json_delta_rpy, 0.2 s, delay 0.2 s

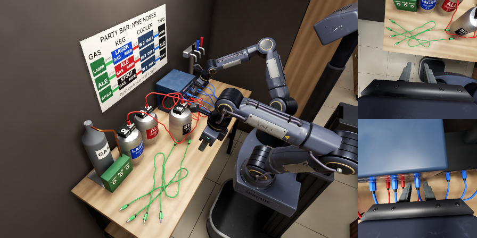R 602 -276 925, 44 -1 -90, -2 -100 0, 31. L 277 329 1163, 26 1 -97, 4 -100 0, 31. Base. Camera 106 814 1759, 36 -64 -68, -86 -50 1

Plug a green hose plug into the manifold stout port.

{"right": {"position": {"x": -17.9, "y": -1.0, "z": 24.8}, "rotation": {"roll": -0.5, "pitch": 0.8, "yaw": -0.2}}, "left": {"position": {"x": 24.2, "y": -11.3, "z": -13.9}, "rotation": {"roll": -1.6, "pitch": -0.6, "yaw": -7.1}}}
